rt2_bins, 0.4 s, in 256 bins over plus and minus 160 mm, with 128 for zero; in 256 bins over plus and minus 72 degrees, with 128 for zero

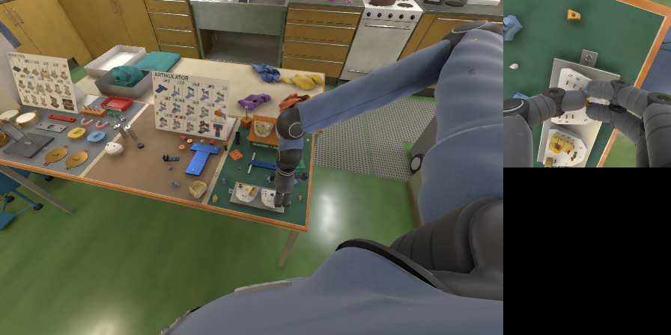R 474 -279 54, 0 1 -100, -93 37 0, 0, tips 0 -12 159, 15 8 160, -15 10 160. Base. Head -20 52. Camera 126 -33 780, 58 -21 -79, -34 -94 0

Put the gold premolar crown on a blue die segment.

0 129 128 121 128 128 127 255 128 128 128 128 128 128 128 128 128 128 128 128 128 128
